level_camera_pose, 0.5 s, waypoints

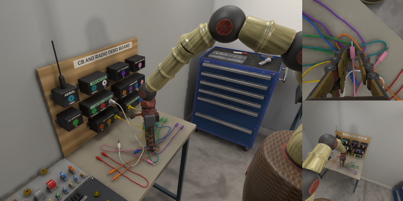R 3 695 732, 6 99 -14, 10 -14 -98, 23. Camera 743, 0 52 86, 100 -1 0
R501674433506599486510486402023

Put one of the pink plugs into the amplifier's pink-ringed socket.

R500678432506599486511486402023
